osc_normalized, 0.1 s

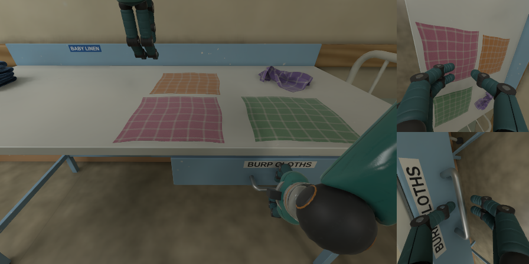R 476 -191 702, 71 -17 -69, -68 14 -72, 28, tips 0 -23 145, 12 22 147, -12 22 147. L 596 98 1001, 48 0 -88, 88 0 48, 30, tips 0 24 145, 12 -23 147, -12 -23 147. Base. Head 0 34. Camera 196 0 1058, 83 0 -56, 0 -100 0

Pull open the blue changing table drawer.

[0.000, 0.000, 0.000, 0.000, 0.000, 0.000, 0.70, 0.000, 0.016, 0.000, 0.000, -0.015, 0.000, 0.000, -0.015, 0.000, 0.000, 0.000, 0.000, 0.000, 0.000, 0.000, 0.53, 0.000, 0.000, 0.000, 0.000, 0.000, 0.000, 0.000, 0.000, 0.000, 0.000, 0.000, 0.000, 0.000, 0.000]
